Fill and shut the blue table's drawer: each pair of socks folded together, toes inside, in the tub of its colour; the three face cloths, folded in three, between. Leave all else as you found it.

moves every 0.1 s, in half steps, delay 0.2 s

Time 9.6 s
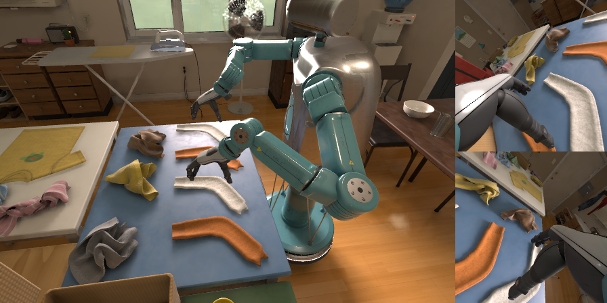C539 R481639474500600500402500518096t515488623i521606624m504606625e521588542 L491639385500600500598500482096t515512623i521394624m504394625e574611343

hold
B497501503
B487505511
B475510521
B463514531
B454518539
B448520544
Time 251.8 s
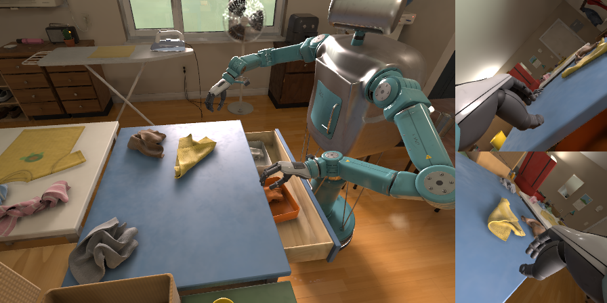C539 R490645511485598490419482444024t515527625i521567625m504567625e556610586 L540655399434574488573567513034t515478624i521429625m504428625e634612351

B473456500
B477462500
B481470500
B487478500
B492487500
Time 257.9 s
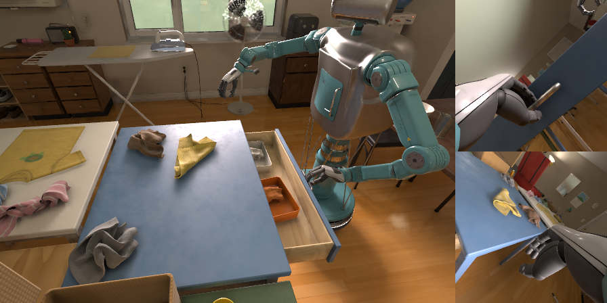C539 R503645544485598490419482444024t515527625i521567625m504567625e570610622 L591691432419558486557582510015t515468625i521437625m504439626e662628398

Lt500495500i500505500m500500499
Lt500495500i500501500
Lt501491497i500506498m500506498
Lt502481492i499513495m500511497
Lt503474487i499519492m500513495
Li499517492
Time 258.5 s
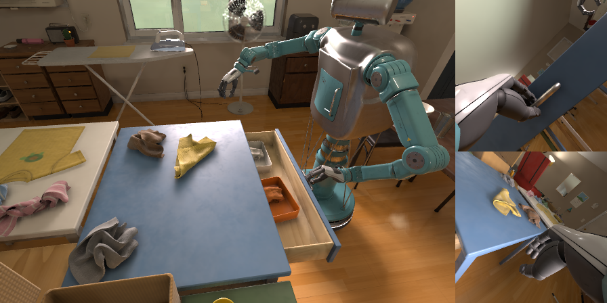C539 R503645544485598490419482444024t515527625i521567625m504567625e570610622 L590691432419558486557582510005t516462625i521441626m504441626e662628398

Lt503475488i498518492m501511494
L504494502499500502500
L506494502t502476489
hold
hold
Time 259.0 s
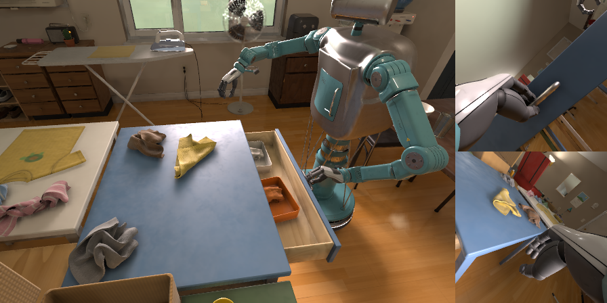C539 R502646544485598490419483444024t515527625i521567625m504567625e570610622 L590691432420558486557582510000t516459623i522445625m505445625e661629398

L514494503
L522494505
L526494506
L527494507
L527494507
L527494507
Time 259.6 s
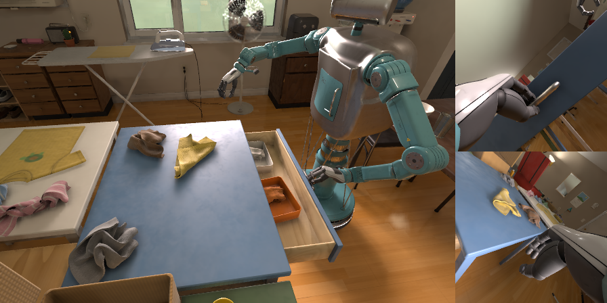C539 R502646544485598490419483444024t515527625i521567625m504567625e570610622 L592691432419557486557582510000t516459623i522445625m505445625e662629399

L527494507
L526494506
L519494506
hold
L511494505
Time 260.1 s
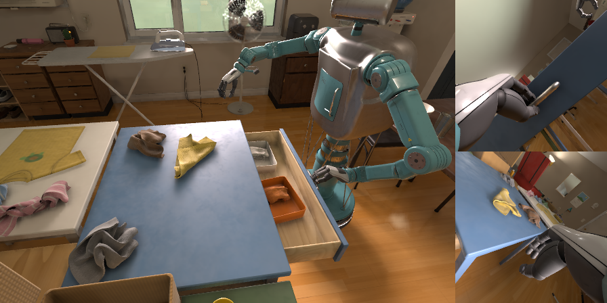C539 R502646544485598490419483444024t515527625i521567625m504567625e570610622 L596691433419557486557582510000t516459623i522445625m505445625e664628399

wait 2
L509494504
hold
L514494503t503476488m500509496
L519494506
L523494507
L523494507
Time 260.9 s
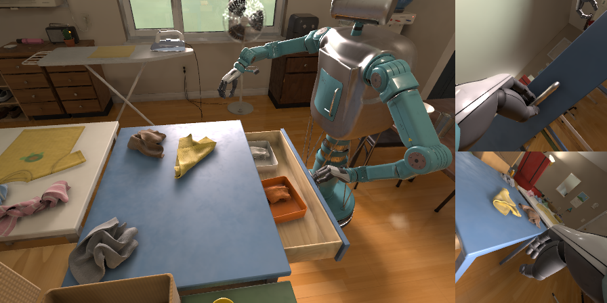C539 R502646544485598490419483444024t515527625i521567625m504567625e570610622 L597691433419557486557582510000t516458623i522445625m505445625e664628399

L521494506
L521494506
hold
hold
hold
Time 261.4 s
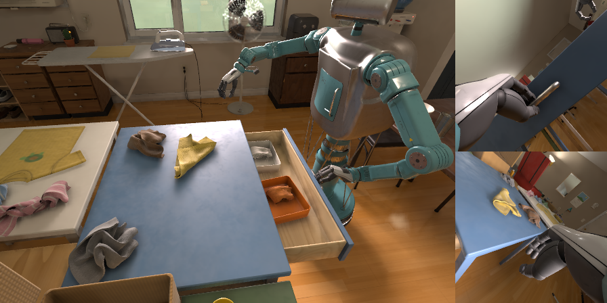C539 R502646544485598490419483444024t515527625i521567625m504567625e570610622 L600691433419557486557582510000t516458623i522445625m505446625e665628399

L515494506
L521494506
L523494507
L523494507
L523494507
L521494506
